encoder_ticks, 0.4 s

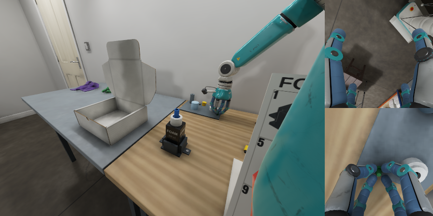R joints 62 102 -108 93 -71 41 -91, 286 -633 29, 1 1 -100, -11 -99 -1, 15, tips 0 -14 123, 15 0 123, 0 15 123, -13 0 124. L joints 76 79 -36 115 -67 115 -29, 358 327 378, 0 0 -100, 0 -100 0, 126, tips 0 73 123, 73 0 123, 0 -73 123, -73 0 123. Torso joints 468. Base. Head -46 26. Camera 141 -66 293, 63 -65 -43, -72 -70 0
2748,3206,816,3108,1239,2518,1018,15,0,-14,123,15,0,123,0,15,123,-13,0,124,2915,2948,1635,3358,1290,3355,1713,126,0,73,123,73,0,123,0,-73,123,-73,0,123,468,0,0,2048,1528,2340

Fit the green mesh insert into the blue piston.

2745,3202,816,3104,1241,2515,1016,0,0,-6,123,6,0,124,0,6,123,-3,0,123,2915,2947,1635,3358,1290,3355,1713,126,0,73,123,73,0,123,0,-73,123,-73,0,123,468,0,0,2048,1528,2340
